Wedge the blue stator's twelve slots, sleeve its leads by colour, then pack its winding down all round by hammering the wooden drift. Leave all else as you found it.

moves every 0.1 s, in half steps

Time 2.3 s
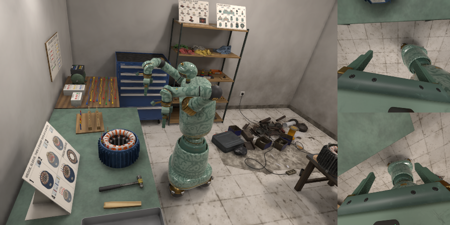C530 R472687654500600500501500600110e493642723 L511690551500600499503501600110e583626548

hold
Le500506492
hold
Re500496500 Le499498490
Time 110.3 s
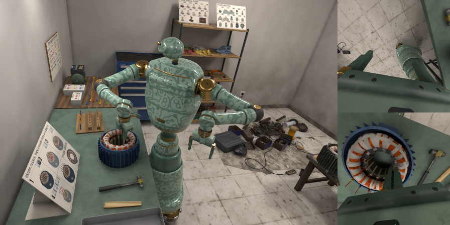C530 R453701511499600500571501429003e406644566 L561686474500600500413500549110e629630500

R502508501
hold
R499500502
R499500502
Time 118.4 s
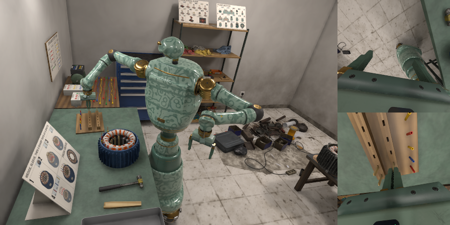C530 R363717620499600501406500466003e405618660 L561686474500600500413500549110e629630500

R508426491501498498500
R518412479501494498500
R537418455501484498500
R555436433498470499500
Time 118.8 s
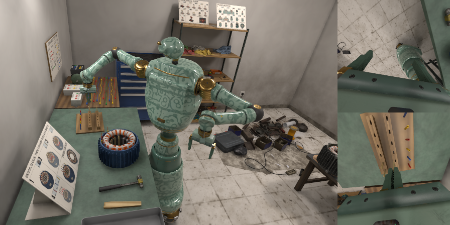C530 R367701615499600501408500461003e409614665 L561685474500600500413500549110e629630500

R569454417500454500500e492504492
R574466410501444498500e480514480
R575470408501436498500e470516468
R575470408499430497500e466520459
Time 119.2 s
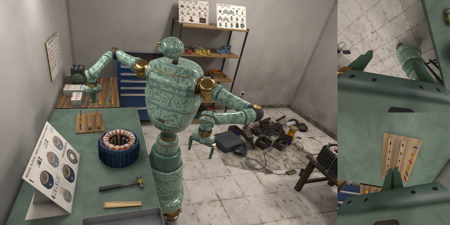C530 R382692596499600501430500429003e406616662 L561686474500600500413500549110e629630500

R576470406499428497500
R575470408500428500500
R575472408500428500500
R575472408499430497500
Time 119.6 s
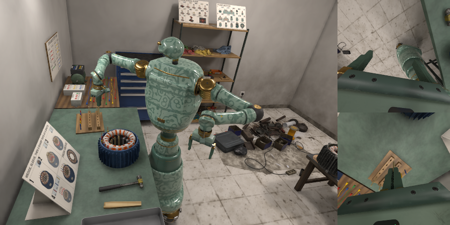C530 R398686576498600501477500403003e397622648 L561686474500600500413500549110e629630500

R574470410499430497500
R574470410500430500500
R575472408500430500500e471524376
R577476409500428500500
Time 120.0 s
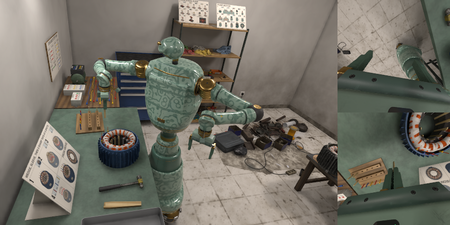C530 R414679556499600500529501404003e389629624 L561685474500600500413500549110e629630500

R579480412498428499500
R583486414498430499500
R587490416498430499500
R588496418501430498500
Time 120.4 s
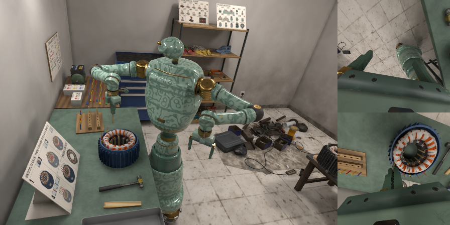C530 R432676538499600500574501433003e390632596 L561686474500600500413500549110e629630500

R590500419500436500500
R588504423498446499500
R580522432498462499500
R565544445498476499500
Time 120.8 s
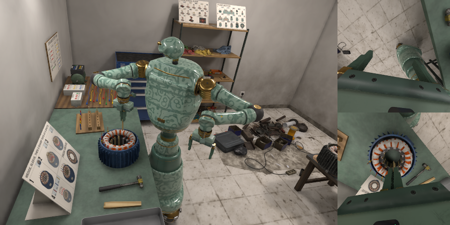C530 R451678521499600500595501467003e400635571 L561686474500600500413500549110e629630500

R540570467498486499500
R517582486
R505568498e514564513
R501546503
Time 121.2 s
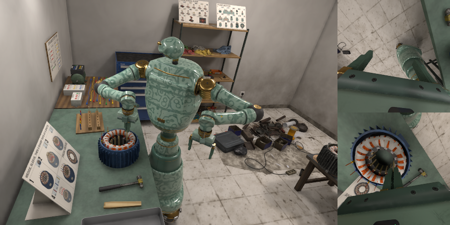C530 R457691517499600500597501474003e406648568 L561686474500600500413500549110e629630500

R499534502
R499526502
R499514502
R499504502
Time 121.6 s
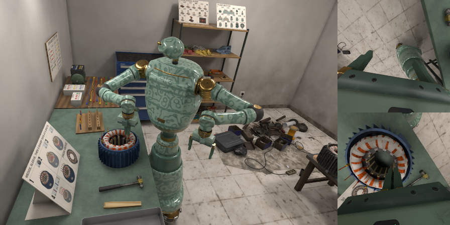C530 R457698517499600499596501473003e407653569 L561686474500600500413500549110e629630500

hold
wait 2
R500504500
R499508502
R499510502
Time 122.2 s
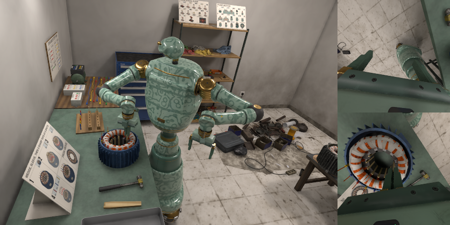C530 R457699517499600499596501473003e407653570 L561686474500600500413500549110e629630500

R500510500
R500512500
R502514501
hold
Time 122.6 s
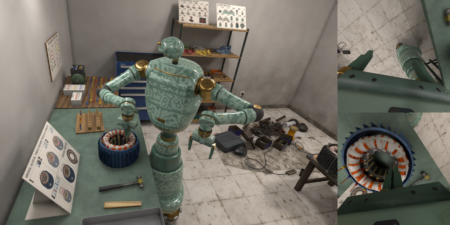C530 R457702517499600499596501473003e408655570 L561686474500600500413500549110e629630500

R500502500
hold
hold
R499528502499500497500
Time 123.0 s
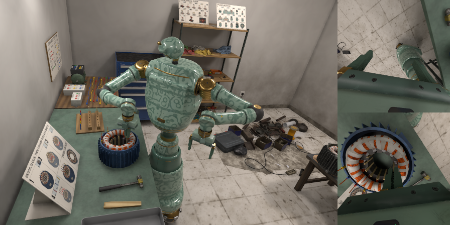C530 R457702517500600499596500473003e408656570 L561686474500600500413500549110e629630500

R497556501
R499566502
R498558499
R500536500498498499500
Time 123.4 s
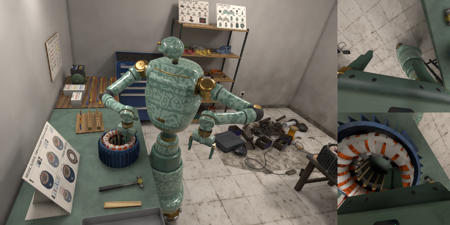C530 R457715517501600499596499473004e411664574 L561686474500600500413500549110e629630500

hold
hold
hold
R498500499500500500510
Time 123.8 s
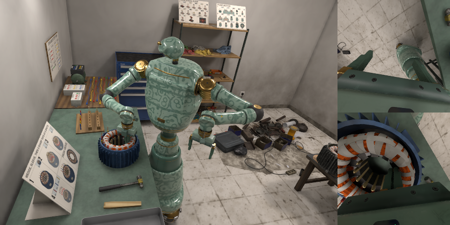C530 R457716517501600499597499474005e411665575 L561686474500600500413500549110e629630500

R498500499500500500505
hold
hold
hold
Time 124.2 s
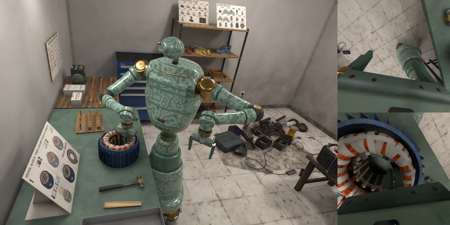C530 R457716517501600499596499474007e411665575 L561686474500600500413500549110e629630500

hold
hold
hold
R499476502
R497448501
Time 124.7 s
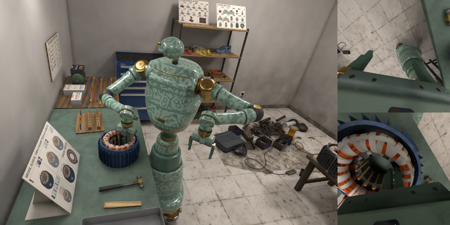C530 R457712517501600498596498474007e410664575 L561686474500600500413500549110e629630500

R494418504500502500500e479452484
R486404511500506500500e470440489
R464420532500512500500e456442520
R439450556502522501500e447454558
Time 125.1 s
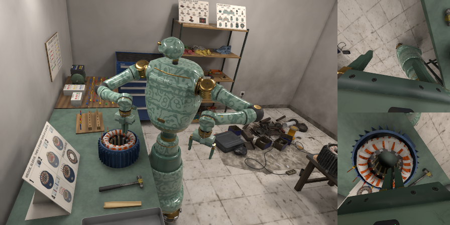C530 R451695521501600498595499468007e403652575 L561686474500600500413500549110e629630500

R419476576502538501500e442468593
R408494586503554499500
R406502592503566499500
R407502595502574501500
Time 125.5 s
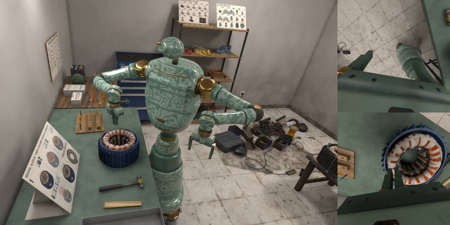C530 R432694539500600498574499432007e392646597 L561686474500600500413500549110e629630500

R411504599502576501500
R413506600502576501500
R416508599502576501500
R418510599500576500500
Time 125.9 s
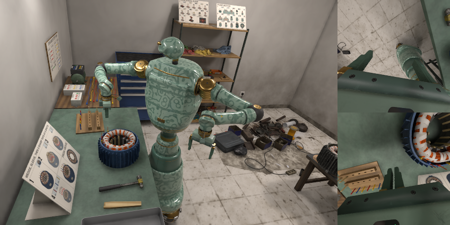C530 R413696560500600499525499403007e390636627 L561686474500600500413500549110e629630500

R420510603500576500500
R422510604502576501500
R422510604503574499500
R421510601501574498500
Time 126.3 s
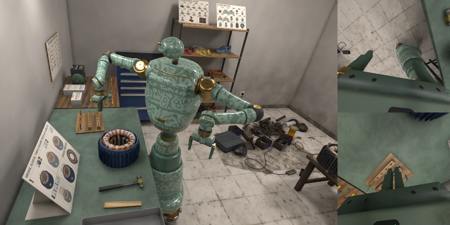C530 R396698582500600500469500405007e397620649 L561686474500600500413500549110e629630500

R420510603500576500500
R422510604502576501500
R423510602502574501500e534464537
R421510601500570500500e530476531
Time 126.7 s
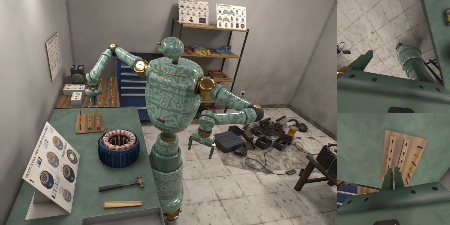C530 R379701604500600500423500436007e406609660 L561685474500600500413500549110e629630500

R421510601500562500500
R423514602500550500500
R431528590500534500500
R441544577501520503500
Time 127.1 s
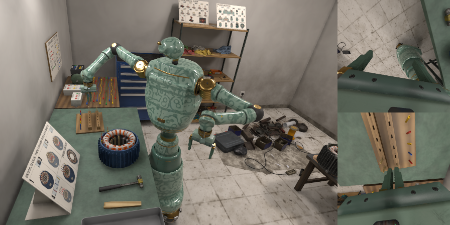C530 R363706625501600499406500465007e409607663 L561686474500600500413500549110e629630500

R464560548
R485564520
R497542503
R501514498
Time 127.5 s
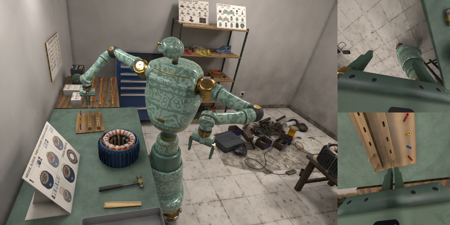C530 R359716629500600500406500466007e405612660 L561686474500600500413500549110e629630500

R503500499500500500500
hold
hold
hold
Re504506506
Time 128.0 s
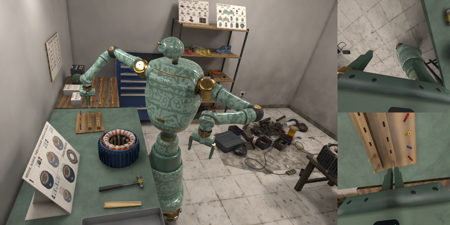C530 R360716629500600500406500466007e405612660 L561686474500600500413500549110e629630500

Re509518515
R502500501e509520515
R502502501e509524515
Re511526516
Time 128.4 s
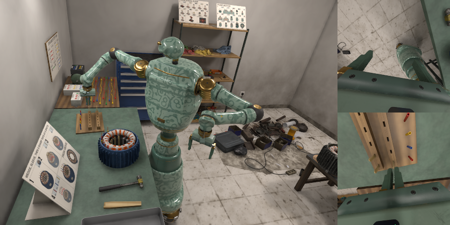C530 R360716629500600500406500466007e407616663 L561685474500600500413500549110e629630500

R501500498e513528516
R503500499e510526513
Re511528514
R502502501e513532515
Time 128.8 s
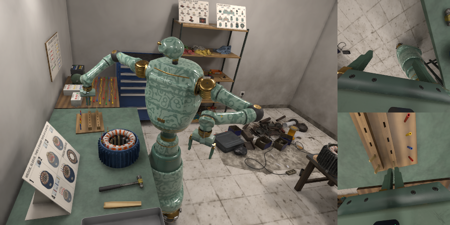C530 R360716629500600500406500466007e410622666 L561686474500600500413500549110e629630500

Re513536515
R501500498499500497500e512536512
R501500498e513538510 Le500502500
R503502499e514534508
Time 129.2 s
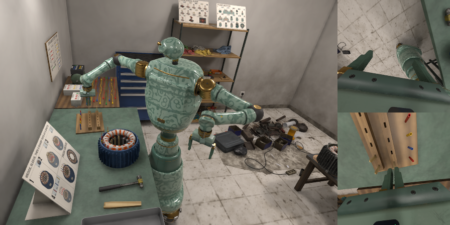C530 R360716629500600500406500466007e412630669 L561686474500600500413500549110e629630500

hold
hold
hold
hold
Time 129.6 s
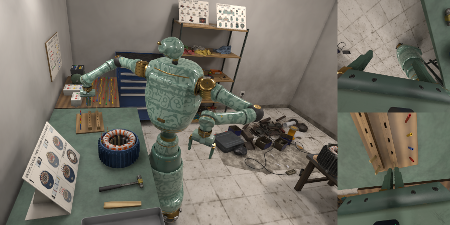C530 R360716629500600500406500466007e413632669 L561686474500600500413500549110e629630500

R496508505501500503507
R494518508
R498526506
R499526502
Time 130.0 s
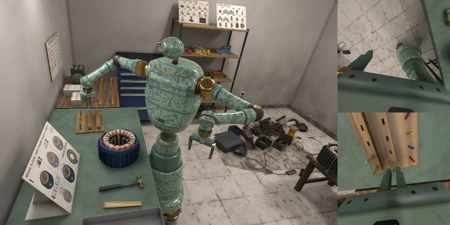C530 R359720630499600501406500466014e412632668 L561686474500600500413500549110e629630500

R500518500
hold
hold
hold
R502498501500500500486
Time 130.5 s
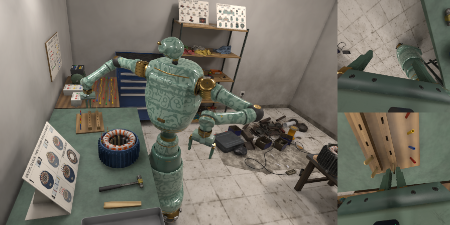C530 R359722630499600500406499466014e412632667 L561686474500600500413500549110e629630500

hold
R500500500
hold
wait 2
R500488500
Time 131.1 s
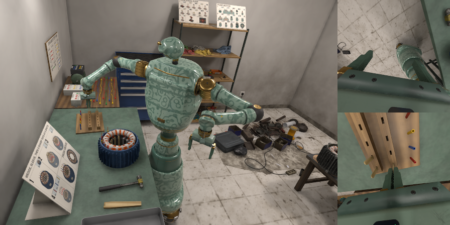C530 R359722630499600501406500466003e412632667 L561686474500600500413500549110e629630500

R500474500
R501460503
R502446501e515494515
R508426492500498500500e520494520
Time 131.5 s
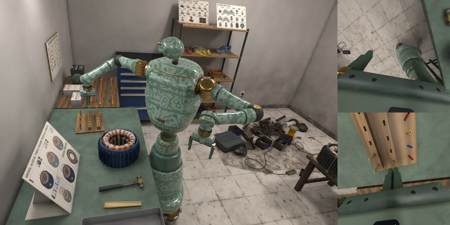C530 R359714630499600500406499466003e414631670 L561686474500600500413500549110e629630500

R516412479500494500500e515488515
R536418452501482498500e507486509
R556436426501466498500e498486499 Le500500500
R567456411501450498500e489490491
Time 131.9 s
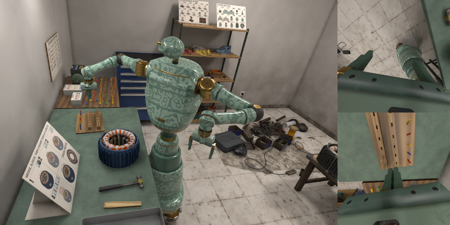C530 R366697621499600501411499454003e417628672 L561686475500600500413500549110e629630500

R571468407501436498500e480494485
R571474407500428500500e472496475
R570476410498424499500e466498468
R569476412499422497500e458496462
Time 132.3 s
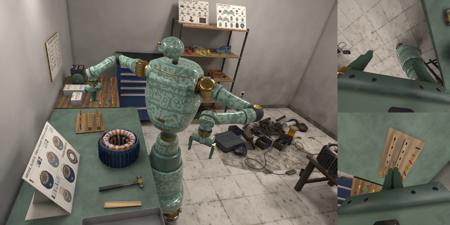C530 R381691601498600500445499417003e411627668 L561685474500600500413500549110e629630500

R569476412501422498500e453494451
R569476412500422500500
R568474414498424499500
R568474414499424497500
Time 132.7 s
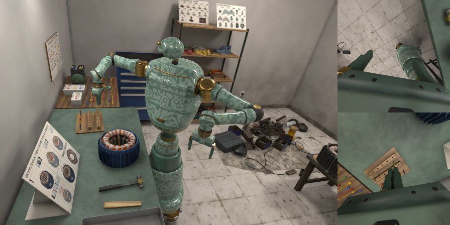C530 R396686583498600500499500400003e401625655 L561686474500600500413500549110e629630500

R568476414501424498500
R566476413500424500500
R566476413498424499500
R568476414499424497500e468478388
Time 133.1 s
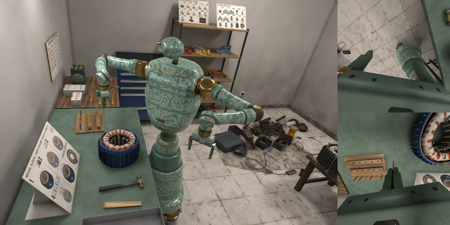C530 R410681564499600500554501416003e391622634 L561686474500600500413500549110e629630500

R569478417499424497500e478474384
R573480418498424499500
R576484420498424499500
R579490423498424499500
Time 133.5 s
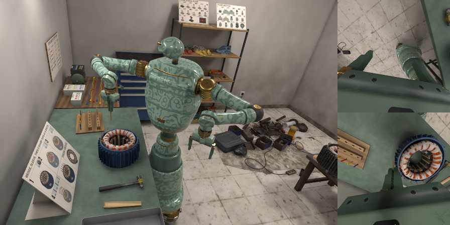C530 R426677546499600500591501458003e388618608 L561686474500600500413500549110e629630500

R582494427498426499500
R591496426498430499500
R595502428498438499500
R587520435500454500500
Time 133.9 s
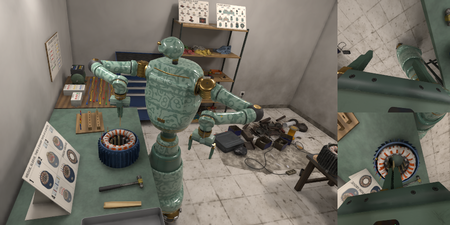C530 R445676530499600500600501509003e394618582 L561686474500600500413500549110e629630500

R573540447498470499500
R546566470498482499500
R520582489
R505570498
